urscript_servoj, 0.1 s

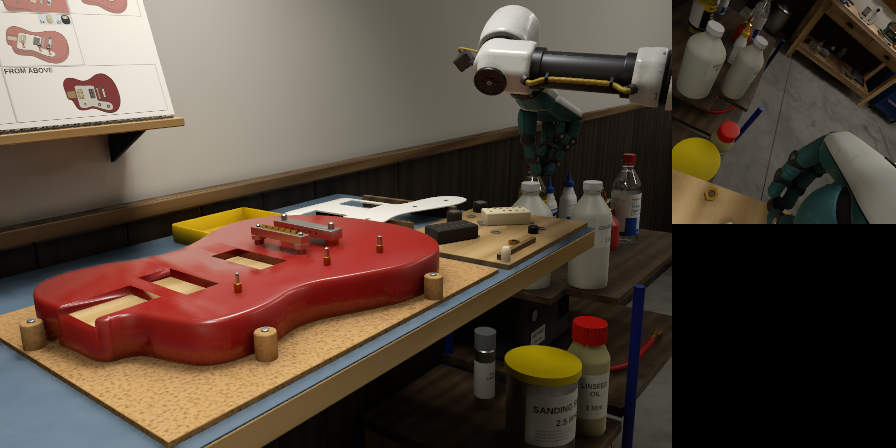R joints 9 48 85 12 -110 107, 333 -625 94, 0 0 -100, -49 -87 0, 6, tips 14 37 124, 24 58 124, 6 57 125, -10 42 56, -22 42 51. Torso joints 442. Base. Camera 221 414 258, 40 -89 -24, -91 -40 -4
servoj([0.1656, 0.8462, 1.4854, 0.2139, -1.9190, 1.8755])
rq_move(238)
set_thumb([0.014, 0.037, 0.124])
set_index([0.024, 0.058, 0.124])
set_middle([0.006, 0.057, 0.125])
set_ring([-0.010, 0.042, 0.056])
set_little([-0.022, 0.042, 0.051])
set_torso([0.442])
set_base([0.000, 0.000, 0.0000])

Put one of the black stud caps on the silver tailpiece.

servoj([0.2366, 0.8011, 1.4837, 0.1449, -1.9532, 1.8041])
rq_move(255)
set_thumb([0.015, 0.047, 0.120])
set_index([0.023, 0.053, 0.122])
set_middle([0.005, 0.052, 0.123])
set_ring([-0.011, 0.043, 0.056])
set_base([0.000, 0.000, -0.0002])
